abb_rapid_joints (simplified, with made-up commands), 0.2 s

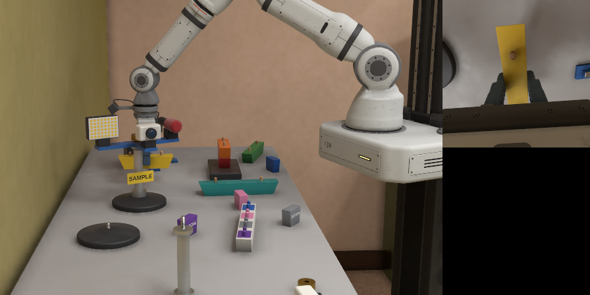R joints 34 53 87 0 40 -16, 566 -340 70, 0 0 -100, -30 -95 0, 31. Torso joints 548. Base. Camera 1187 1431 533, -42 -88 -22, -90 43 0
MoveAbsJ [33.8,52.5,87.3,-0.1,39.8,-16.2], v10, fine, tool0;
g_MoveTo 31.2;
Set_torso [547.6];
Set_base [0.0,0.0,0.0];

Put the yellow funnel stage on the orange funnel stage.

MoveAbsJ [36.1,48.7,93.2,-0.2,38.3,0.1], v200, fine, tool0;
g_MoveTo 0.3;
Set_base [-0.1,0.0,0.0];
